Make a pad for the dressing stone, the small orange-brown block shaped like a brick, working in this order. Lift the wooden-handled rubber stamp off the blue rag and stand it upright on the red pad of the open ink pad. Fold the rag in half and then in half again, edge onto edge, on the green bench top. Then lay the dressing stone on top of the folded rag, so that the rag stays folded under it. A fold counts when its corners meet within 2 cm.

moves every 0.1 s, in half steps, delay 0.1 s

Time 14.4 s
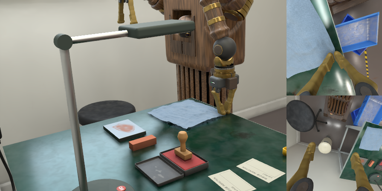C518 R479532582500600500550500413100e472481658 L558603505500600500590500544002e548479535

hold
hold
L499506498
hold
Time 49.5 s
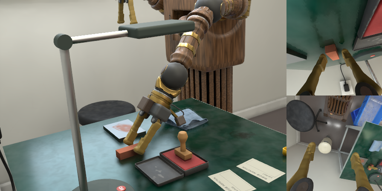C518 R478532582500600500550500413100e472481658 L483600444445577468550500413045e552518518

hold
L513494506498500501460
L513494506500500500460
L513494506500500500460
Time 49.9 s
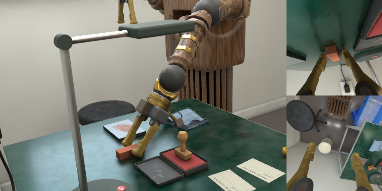C518 R478532582500600500550500413100e472481658 L482601443444577468550500413039e551520518

L513494508500498500469
hold
hold
hold
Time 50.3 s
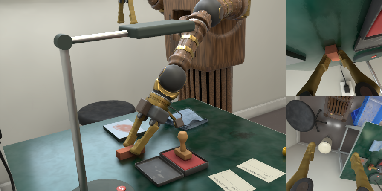C518 R478532582500600500550500413100e472481658 L482601443445577469550500413024e551520518

hold
L516484510
L519472513
L532452521498498501500
L548440537498496501500
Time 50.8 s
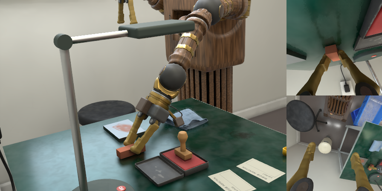C518 R478532582500600500550500413100e472481658 L483599444445577468550500413024e552517518

L569440557e537402498
L583448574500496500500
L596462587500496500500
L599472592502496499500
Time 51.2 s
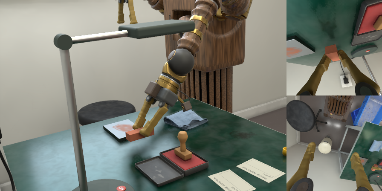C518 R478532582500600500550500413100e472481658 L493589453445576466552500414024e567494516

L603484597502496499500
L601492597502496499500
L604498599
L605502596499496498500
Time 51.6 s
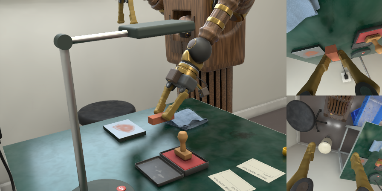C518 R478532582500600500550500413100e472481658 L506587467445576466553500416024e586490514

L604506592
L597510586499496498500
L579512567e555524501
L557512545
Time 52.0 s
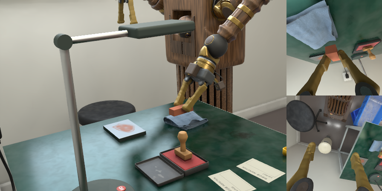C518 R478532582500600500550500413100e472481658 L523588484446576464555500416024e612493514

L537508524
L523504513
hold
hold
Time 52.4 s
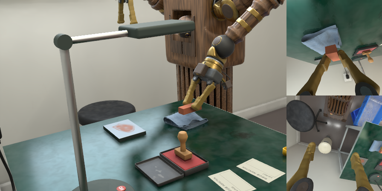C518 R478532582500600500550500413100e472481658 L528590488446577464555500417024e615495515

L511496501
hold
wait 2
L509502501
L508512499
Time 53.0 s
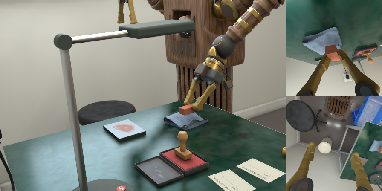C518 R478532582500600500550500413100e472481658 L529590489447577464555500417024e616495515

L508524499500498500500
L508534498
L510534497
L511530496
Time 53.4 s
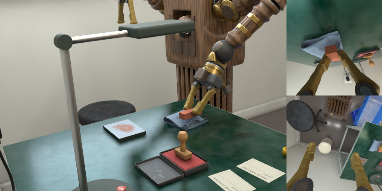C518 R478532582500600500550500413100e472481658 L528595488447577464556500417024e615499514

L511520496
L511510496
L510502497
hold
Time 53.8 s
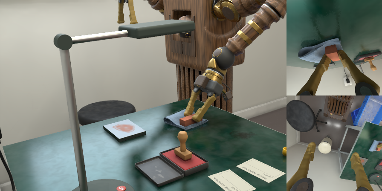C518 R478532582500600500550500413100e472481658 L528599488447577464556500417024e616504512

hold
hold
L511494501500500500514
hold
hold
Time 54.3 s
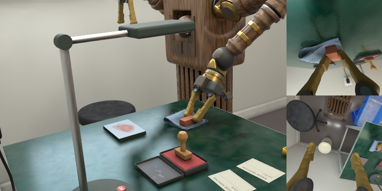C518 R478532582500600500550500413100e472481658 L528599488447577464556500417034e616505512

L510494499
hold
L510484499
L511474501
L511458503503500495500
